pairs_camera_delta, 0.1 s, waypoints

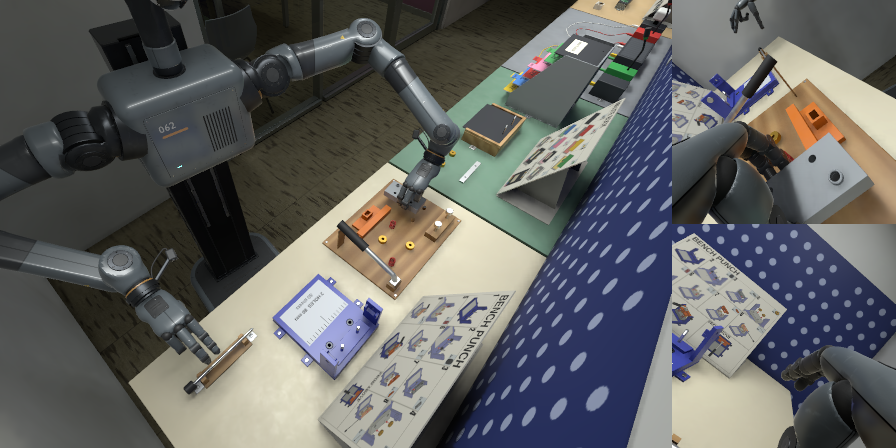R -293 249 716, 34 79 52, 67 19 -72, 96, tips 17 -13 122, 29 106 123, 6 107 125, -13 40 67. L 234 -85 1076, -3 60 80, 62 -62 48, 53, tips 16 -11 124, 27 -80 125, 6 -80 124, -13 -40 60. Base. Camera 874, 4 -59 -80

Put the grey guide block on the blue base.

R: position x=-1 y=+0 z=+0 rotation rx=+0.3 ry=+0.6 rz=+0.2 thumb thumb_x=+0 thumb_y=+0 thumb_z=+0 index index_x=+0 index_y=+0 index_z=+0 middle middle_x=+0 middle_y=+0 middle_z=+0 ring ring_x=+0 ring_y=+0 ring_z=+0 | L: position x=-29 y=+13 z=-93 rotation rx=+0.4 ry=-8.1 rz=-10.6 grip=-14 thumb thumb_x=+4 thumb_y=-34 thumb_z=-8 index index_x=-1 index_y=+18 index_z=-3 middle middle_x=+0 middle_y=+18 middle_z=-5 ring ring_x=+0 ring_y=-1 ring_z=-3 | base forward=+0 left=+0 turn_left=-0.1
